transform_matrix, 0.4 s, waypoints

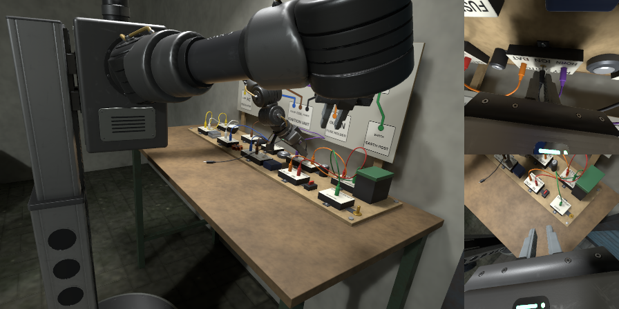R 467 -344 278, 26 46 -85, 87 -49 0, 20. L 697 -2 68, 71 -11 -70, 15 99 0, 11. Base. Camera -32 -836 415, 43 84 -33, 90 -43 6
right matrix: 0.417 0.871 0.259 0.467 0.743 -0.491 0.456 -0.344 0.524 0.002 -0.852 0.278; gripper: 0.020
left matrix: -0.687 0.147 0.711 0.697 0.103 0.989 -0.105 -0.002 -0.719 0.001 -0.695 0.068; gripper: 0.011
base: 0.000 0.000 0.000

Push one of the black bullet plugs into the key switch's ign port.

left matrix: -0.688 0.147 0.711 0.696 0.104 0.989 -0.105 -0.002 -0.718 0.002 -0.696 0.050; gripper: 0.000
